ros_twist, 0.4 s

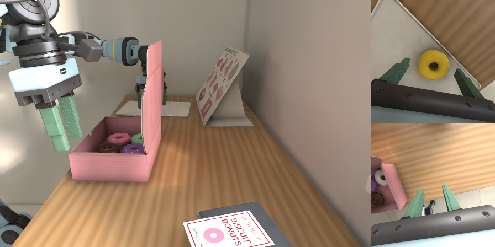R 529 -314 190, 14 0 -99, -5 -100 0, 40. L 595 386 43, 3 -5 -100, -91 -42 0, 100. Base. Camera 714 -726 368, 2 94 -35, 100 -2 0

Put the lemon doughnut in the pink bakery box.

right_twist: {linear: {x: 0.000, y: 0.000, z: 0.000}, angular: {x: 0.00, y: 0.00, z: 0.00}}
right_gripper: {position: 0.040}
left_twist: {linear: {x: -0.002, y: 0.000, z: -0.052}, angular: {x: 0.00, y: 0.00, z: 0.00}}
left_gripper: {position: 0.088}
cmd_vel: {linear: {x: 0.000, y: 0.000}, angular: {z: 0.000}}
